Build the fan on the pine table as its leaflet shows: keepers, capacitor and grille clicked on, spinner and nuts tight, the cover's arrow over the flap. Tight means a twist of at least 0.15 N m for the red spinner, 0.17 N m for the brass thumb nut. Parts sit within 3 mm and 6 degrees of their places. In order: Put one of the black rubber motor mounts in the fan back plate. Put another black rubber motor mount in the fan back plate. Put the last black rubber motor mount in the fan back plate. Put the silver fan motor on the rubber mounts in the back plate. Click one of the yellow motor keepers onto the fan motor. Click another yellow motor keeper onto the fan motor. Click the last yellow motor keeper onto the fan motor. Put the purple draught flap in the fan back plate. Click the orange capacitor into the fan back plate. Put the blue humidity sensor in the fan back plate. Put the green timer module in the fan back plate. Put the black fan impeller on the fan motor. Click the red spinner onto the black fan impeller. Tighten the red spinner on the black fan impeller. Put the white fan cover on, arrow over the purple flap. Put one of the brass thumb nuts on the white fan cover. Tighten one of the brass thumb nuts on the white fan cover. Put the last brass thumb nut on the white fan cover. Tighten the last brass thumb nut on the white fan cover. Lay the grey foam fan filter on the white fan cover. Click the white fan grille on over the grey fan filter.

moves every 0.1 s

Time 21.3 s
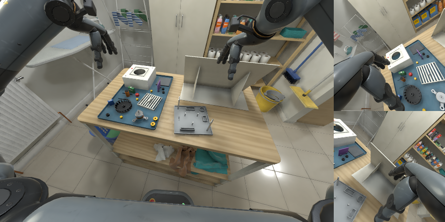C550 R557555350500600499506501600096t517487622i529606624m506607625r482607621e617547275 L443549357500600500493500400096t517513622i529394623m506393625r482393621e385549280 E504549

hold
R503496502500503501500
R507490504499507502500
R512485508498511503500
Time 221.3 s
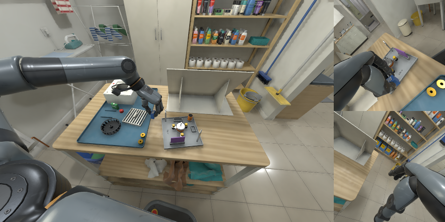C546 R623537282500600500525500597096t517487622i529606623m506607625r482607621e628560209 L484598340499600500403499524010t517467623i525440625m506441625r486457557e396531295 E515545

L554498496500490499500e525495525
L554500497500490499500
L554503497501490499500
L554506497501489499500
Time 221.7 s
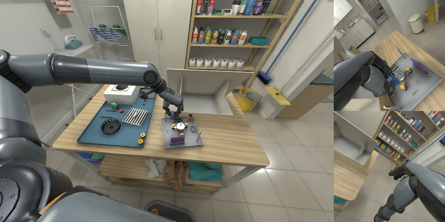C546 R623537282500600500525500597096t517487622i529606623m506607625r482607621e628560209 L508598339499600499400499509010t517467623i525440625m506441625r486457557e408530307 E515545

L553510497501489499500
L550515498501490499500e540499522
L542525498501491500500
L531531499501493500500
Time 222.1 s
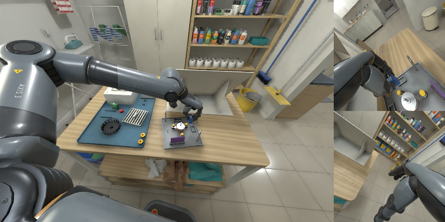C546 R623537282500600500525500597096t517487622i529606623m506607625r482607621e628560209 L531605337499600500400499492010t517467623i525440625m506441625r486457557e424530316 E515545

L517530500501496499500
L506524501
L501514500
hold
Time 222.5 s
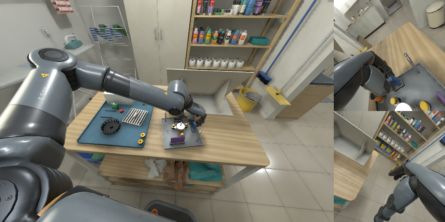C546 R623537282500600500525500597096t517487622i529606623m506607625r482607621e628560209 L536615337499600500401499489010t517467623i525440625m506441625r486457557e429535319 E515545

hold
hold
L501501502498500503500
L502502502495500506500
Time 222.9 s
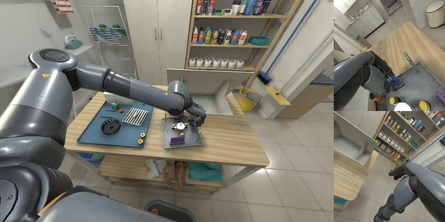C546 R623537282500600500525500597096t517487622i529606623m506607625r482607621e628560209 L536615337498600499401498489010t517467623i525440625m506441625r486457557e430535320 E515545

L504503501494501508500e519496504
L504504501493502509500e520497504
L504503501494501508500
L503502500496501505500t504476491
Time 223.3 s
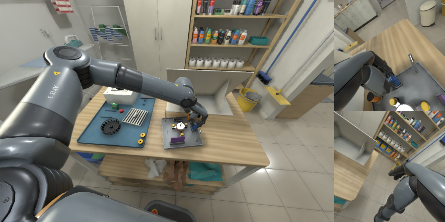C546 R623537282500600500525500597096t517487622i529606623m506607625r482607621e628560209 L537616338487599491401486491010t517467623i525440625m506441625r486457557e438534321 E515545

L501502500498501503500
L499503500
L499502502
L500502504501500500500
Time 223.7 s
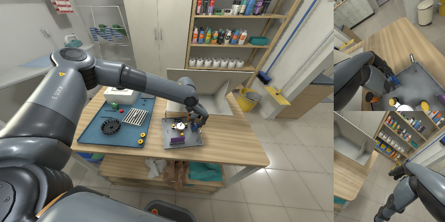C546 R623537282500600500525500597096t517487622i529606623m506607625r482607621e628560209 L538617338483598488402482492010t517467623i525440625m506441625r486457557e440535322 E515545

L501502501506500501500
L501502496511501501500
L503502497508501500500
L504501499503500499500
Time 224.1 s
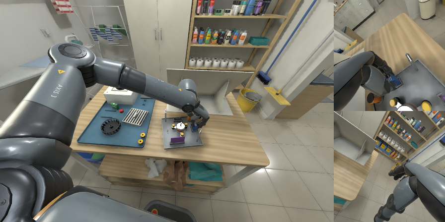C546 R623537282500600500525500597096t517487622i529606623m506607625r482607621e628560210 L538618338482598499402482492010t517467624i525440625m506441625r486457557e441533322 E515545

L501501500501500494500
L497502500501500488500
L494502500502500485500
L494502499502500486500
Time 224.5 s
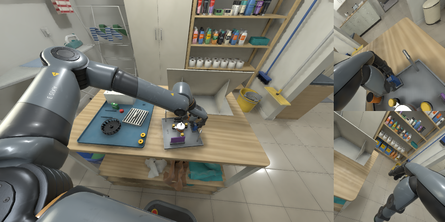C546 R623537282500600500525500597096t517487622i529606623m506607625r482607621e628560210 L538619338496600501400496491010t517467623i525441625m506441625r486457557e434535321 E515545

L496502500501500491500e486505497
hold
L500500500
hold
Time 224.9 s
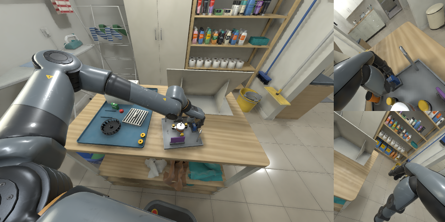C546 R623537282500600500525500597096t517487622i529606623m506607625r482607621e628560209 L537619337504600501400504491010t517467624i525441625m506441625r486457557e430536320 E515545

hold
L500503501
L500505501
L500504501
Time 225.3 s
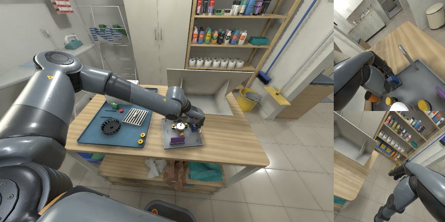C546 R623537282500600500525500597096t517487622i529606623m506607625r482607621e628560210 L537620337504600501400504491010t517467624i525441625m506441625r486457557e430537320 E515545

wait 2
L500501501
Lt502482494i499510497m500509496
Lt501494499i500503499m500503499
Lt500501500i500499500m500499500
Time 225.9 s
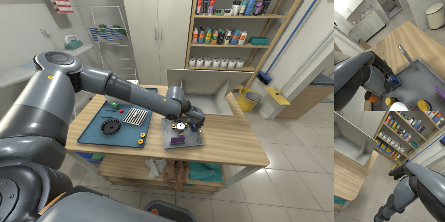C546 R623537282500600500525500597096t517487622i529606623m506607625r482607621e628560210 L537620337504600502400504491011t517468624i525440625m506441625r486457557e430537320 E515545

Lt500501500i500499500m500499500
L500501500t500501500i500498500m500498500
L500501500t500502500i500498500m500498500
Lt500504500i500495500m500494500r500501502
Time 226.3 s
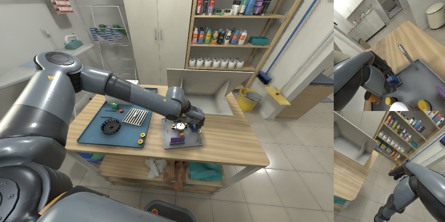C546 R623537282500600500525500597096t517487622i529606623m506607625r482607621e628560209 L537620337504600501400504491016t517471624i525438625m506438625r486457557e430537320 E515545

Lm500495499r500501505
Lt500501499m500497499r500501505
Lt500499500i500499500r500501506
L500498500t500499500r500501505
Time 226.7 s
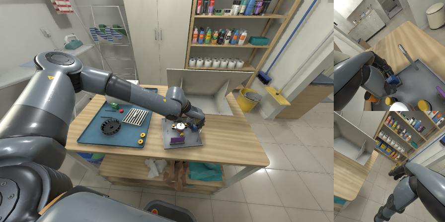C546 R623537282500600500525500597096t517487622i529606623m506607625r482607621e628560209 L537620337504600501400504491022t517473623i525434625m506434625r487459562e430537320 E515545

L500489500r500501504
L499479501t500502500i500498500m500498500r500500503
L494474507500501500500t500508500i501492500m500492500
L487474514500502501500t500513500i501487500m500487500r500500501
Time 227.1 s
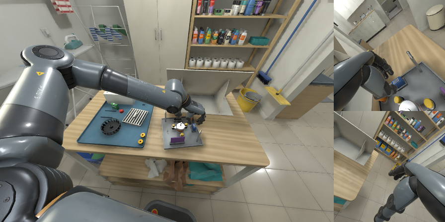C546 R623537282500600500525500597096t517487622i529606623m506607625r482607621e628560209 L535611340504600502400504492030t517476624i526430625m506430625r487459567e428533319 E515545

L477479524500504501500t500515500i501486500m500486500
L467487532500505501500
L460492534499505501500
L458494532499505501500e480508492
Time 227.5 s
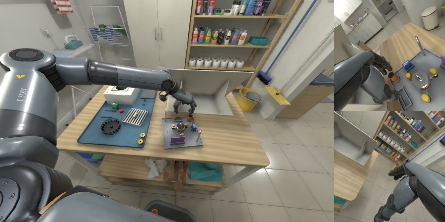C546 R623537282500600500525500597096t517487622i529606623m506607625r482607621e628560209 L523606351503600501400503498054t517489624i527418625m506418625r487460567e420534315 E515545

L457495530500506500500e482507492
L456496528500506500500e484508493
L454497527500505501500e486506493
L453498525500505501500
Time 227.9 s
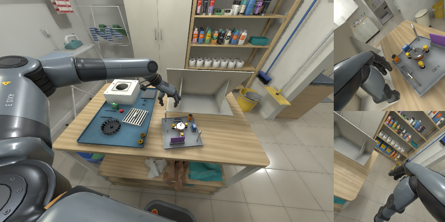C546 R623537282500600500525500597096t517487622i529606623m506607625r482607621e628560209 L501604365503600501400503507055t517489624i527418625m506418625r487460567e412536311 E515545

L452499523500505501500
L452499522500505501500
L451499520500505501500e492501494
L451499518500505501500
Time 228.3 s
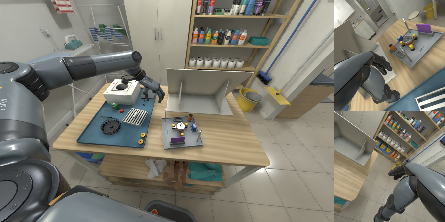C546 R623537282500600500525500597096t517487622i529606623m506607625r482607621e628560209 L482604373502600501401502514055t517489624i527418625m506418625r487460567e407539309 E515545

L450499516500505501500
L449500514500505501500
L449500512500506501500
L448500510500506501500e498502498
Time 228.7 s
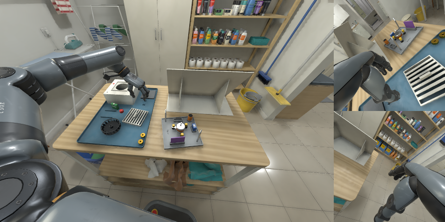C546 R623537282500600500525500597096t517487622i529606623m506607625r482607621e628560209 L457603380502600501403502524055t517489624i527418625m506418625r487460567e405541307 E515545

L448500508500505501500e499500499
L448499506500505501500
L448500504500505501500
L448502502500505501500
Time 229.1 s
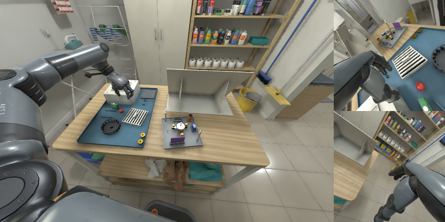C546 R623537282500600500525500597096t517487622i529606623m506607625r482607621e628560209 L434603382501600501405501531055t517489624i527418625m506418625r487460567e404542307 E515545

L451503499500505501500
L456503496500505501500
L467503495
L478504496499502501500
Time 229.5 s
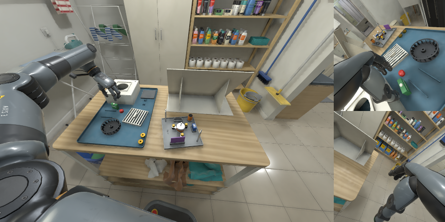C546 R623537282500600500525500597096t517487622i529606623m506607625r482607621e628560209 L417604380501600501407501536055t517489624i527418625m506418625r487460567e404545307 E515545

L489503498
L497501500500501501500e502498501
Le501496500
hold
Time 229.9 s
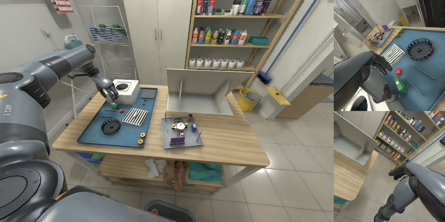C546 R623537282500600500525500597096t517487622i529606623m506607625r482607621e628560209 L415605380500600500407500538055t517489624i527418625m506418625r487460567e405545307 E515545

hold
L503508499
L505517498
L505522498500499500500
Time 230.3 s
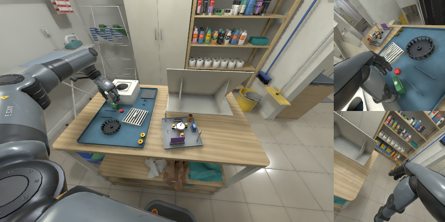C546 R623537282500600500525500597096t517487622i529606623m506607625r482607621e628560209 L416610380500600500407500538055t517489624i527418625m506418625r487460567e404546307 E515545

L504522499
L502520499
L500517500
L500514500
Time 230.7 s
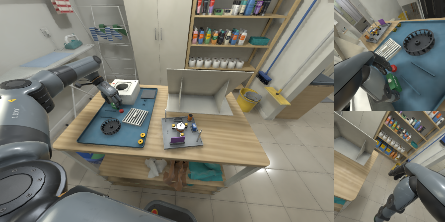C546 R623537282500600500525500597096t517487622i529606623m506607625r482607621e628560209 L417618379500600500407500537055t517489624i527418625m506418625r487460567e404550308 E515545

L500510500
L500505500
hold
hold
Lt500496500i500502500m500503500
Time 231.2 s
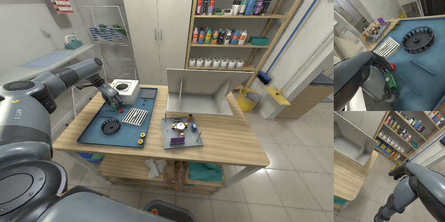C546 R623537282500600500525500597096t517487622i529606623m506607625r482607621e628560209 L417620379500600500407500537055t517489624i527418625m506418625r487460567e405551308 E515545

Lt500494500i500505500m500505500
Lt500494500m500505500
Lt500495500i500505500m500505500
Lt500496500i499506500m500505500
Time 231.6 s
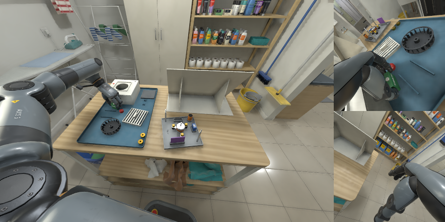C546 R623537282500600500525500597096t517487622i529606623m506607625r482607621e628560209 L417620379500600500407500537043t517483624i526423625m506423625r487460567e405551308 E515545

Lt500496500i499506500m500505500
Lt500501500i500502500m500501500
Lt500491499i500504499m500503499r500500499
Lt501481496i499508498m500507498r500500497
Lt502474494i499511497m500510497
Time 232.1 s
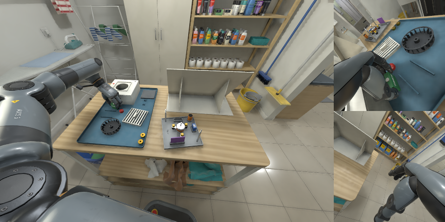C546 R623537282500600500525500597096t517487622i529606623m506607625r482607621e628560209 L417620379500600500407500537041t517483624i526426625m506425625r487460566e405551308 E515545

Lt502476494r500500497
Lt502476494i499514497m500513496r500500497
Lr500500497
Lr500500497
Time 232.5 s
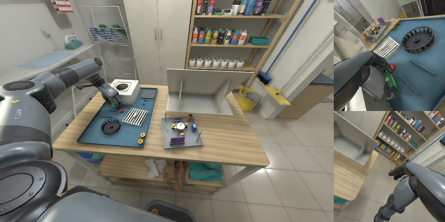C546 R623537282500600500525500597096t517487622i529606623m506607625r482607621e628560209 L417620379500600500407500537039t517481623i526426625m506425625r487460562e405551308 E515545

Lt502483497i499510499m500510498r500500497
L500498500m500509498
L500490500r500499497
L503481500i499510498
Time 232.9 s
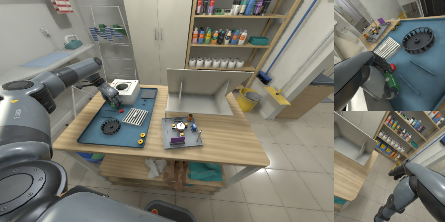C546 R623537282500600500525500597096t517487622i529606623m506607625r482607621e628560209 L417620379500600500407500537039t517481624i526426625m506425625r487460559e405550308 E515545

L515480500500502500500e500487501
L530483501500504500500r500499499
L542485501
L549486499499502500500
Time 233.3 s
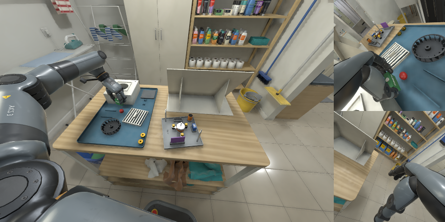C546 R623537282500600500525500597096t517487622i529606623m506607625r482607621e628560209 L429611380500600500408500540039t517482624i526427625m506426625r487458557e405545308 E515545

L551487496
L551487494500499500500r500499500
L550487492500498500500t501481496m500509497e502490500
L550488491500497499500e503491501
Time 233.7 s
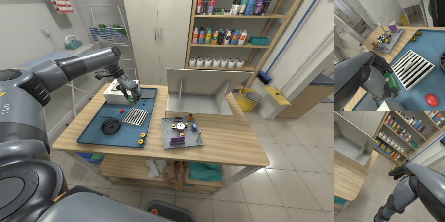C546 R623537282500600500525500597096t517487622i529606623m506607625r482607621e628560209 L451605378499600500408499540039t517482624i526427625m506426625r486457557e406542308 E515545

L551489489500496499500t501482496e503492501
L550489488500495500500t501480496i499510498m500510498e503492500
L549490487500493500500t502477495i499511498m500511497e503492500
L549491485500492499500t502475494i499512497m500512496e504494502
